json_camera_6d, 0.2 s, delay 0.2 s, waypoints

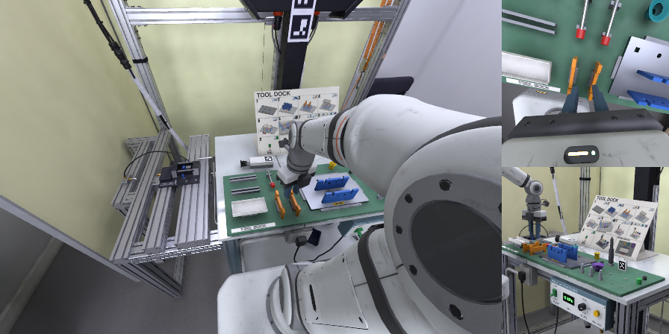R 136 85 576, 1 72 70, 88 -33 33, 26. Camera 562, 0 -72 -69
{"arm": {"position": [0.136, 0.085, 0.576], "rotation": [-0.467, -0.612, 0.638, 0.884, -0.331, 0.330], "gripper": 0.026}}

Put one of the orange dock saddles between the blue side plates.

{"arm": {"position": [0.104, 0.101, 0.587], "rotation": [-0.198, -0.682, 0.704, 0.980, -0.138, 0.143], "gripper": 0.026}}
